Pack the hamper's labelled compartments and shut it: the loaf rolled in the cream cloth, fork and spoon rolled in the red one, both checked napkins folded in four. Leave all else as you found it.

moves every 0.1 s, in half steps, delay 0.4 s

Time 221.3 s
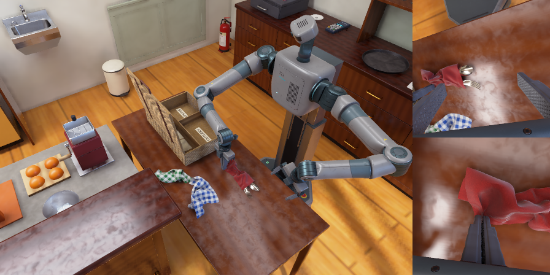C545 R517850529500600500557500418002e490777609 L581806465479591537545542421127e679732443

R480478550
R480480550
R480480550
R480476550
R484472547
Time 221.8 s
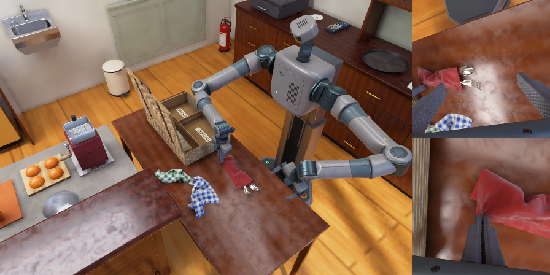C545 R513845539500600500557500418002e486774618 L581806466479591537545542421127e679732443

R488462538
R495454525e488470518
R499448516e488466506
R500444510
R502444508
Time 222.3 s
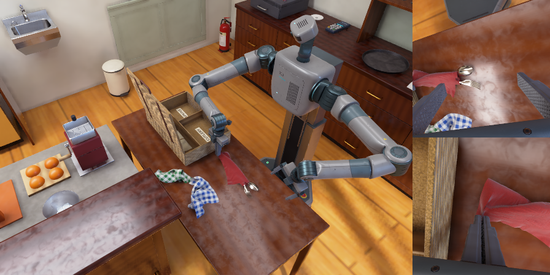C545 R509840549500600500557500418002e483771629 L581806466479591537545542421127e679732443

R502442508
R502442508
R503444507
R502444504
R501444503
